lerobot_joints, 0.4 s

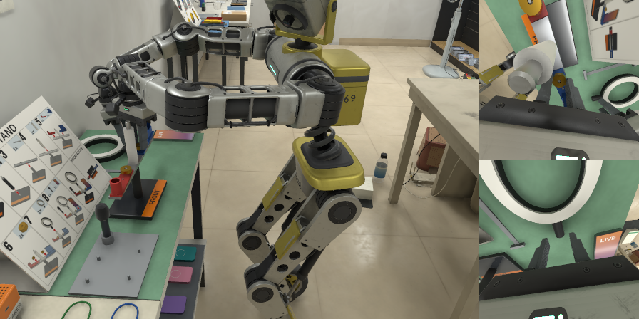R joints 94 15 -122 45 -55 84 34, 548 -176 859, -25 5 -97, -19 -98 0, 40. L joints 96 17 -93 82 96 -90 -67, 479 40 951, 0 0 -100, 75 -66 0, 25. Torso joints 378. Base. Camera 324 1006 1472, -11 -85 -52, -99 12 1
{"right_j1.pos": 94.4, "right_j2.pos": 15.2, "right_j3.pos": -122.4, "right_j4.pos": 45.3, "right_j5.pos": -55.4, "right_j6.pos": 83.8, "right_j7.pos": 33.8, "right_grip.pos": 36, "left_j1.pos": 95.8, "left_j2.pos": 17.3, "left_j3.pos": -92.9, "left_j4.pos": 82.3, "left_j5.pos": 95.6, "left_j6.pos": -89.6, "left_j7.pos": -66.5, "left_grip.pos": 23, "t1.pos": 378.1, "forward.pos": 0.0, "left.pos": 0.0, "turn_left.pos": 0.0}

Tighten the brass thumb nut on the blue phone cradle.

{"right_j1.pos": 94.1, "right_j2.pos": 15.1, "right_j3.pos": -122.5, "right_j4.pos": 45.2, "right_j5.pos": -55.5, "right_j6.pos": 83.6, "right_j7.pos": 33.7, "right_grip.pos": 36, "left_j1.pos": 95.2, "left_j2.pos": 17.4, "left_j3.pos": -92.6, "left_j4.pos": 82.4, "left_j5.pos": 95.1, "left_j6.pos": -89.6, "left_j7.pos": -71.5, "left_grip.pos": 37, "t1.pos": 380.7, "forward.pos": 0.0, "left.pos": 0.0, "turn_left.pos": 0.0}
